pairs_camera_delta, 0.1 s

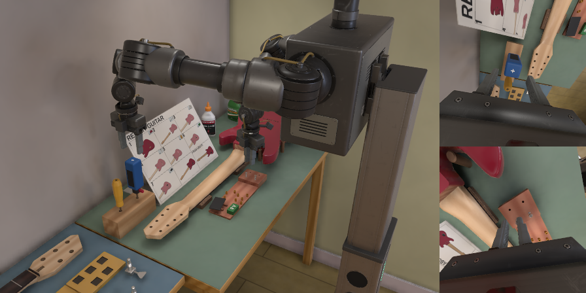R 118 54 1650, 1 87 49, 64 38 -67, 19. L -289 3 1377, 1 87 49, 85 25 -46, 60. Base. Camera 951, -1 -87 -49

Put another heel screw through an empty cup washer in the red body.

R: position x=-1 y=+11 z=-5 rotation rx=-0.3 ry=+1.0 rz=+0.2 | L: position x=+0 y=+0 z=+0 | base forward=+0 left=+0 turn_left=+0.0
